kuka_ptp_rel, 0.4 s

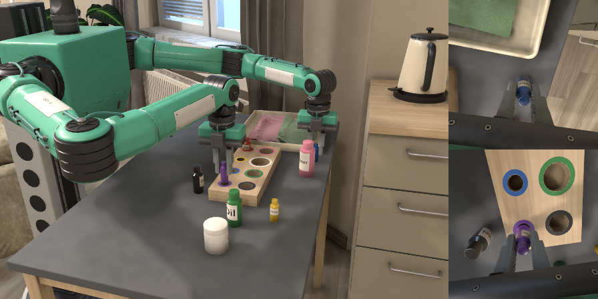R joints 85 34 -85 105 -94 93 -19, 556 -116 877, 1 -1 -100, 100 0 1, 20. L joints 83 18 -83 56 82 -90 -52, 764 144 838, 0 0 -100, 100 0 0, 20. Torso joints 539. Base. Camera 863 -1016 1355, -29 87 -41, 95 31 -4

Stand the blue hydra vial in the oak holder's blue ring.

R: PTP_REL {A1 -0.25, A2 0.22, A3 -0.13, A4 0.05, A5 -0.26, A6 -0.22, A7 -0.17}
R: GRIP(15.0)
L: GRIP(15.5)
